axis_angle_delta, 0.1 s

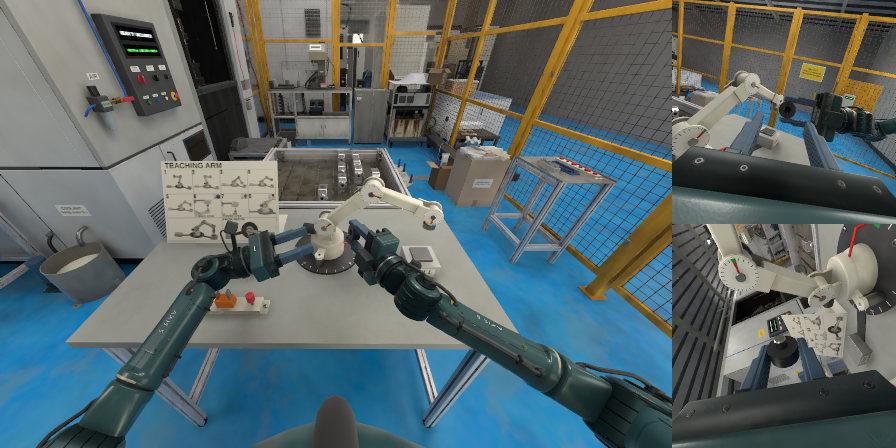R 548 -42 233, 88 47 -1, -9 15 -98, 37. L 521 71 231, 33 -93 17, -94 -33 3, 56. Base. Head 0 36. Camera 117 0 571, 81 0 -59, 0 -100 0

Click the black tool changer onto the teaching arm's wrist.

right position: 0.2 -2.0 -1.1; rotation: -0.99 0.00 -0.16 9.6; gripper: 0.0
left position: -0.3 1.8 -1.5; rotation: 0.64 0.43 0.64 9.4
base: 0.0 0.0 0.0
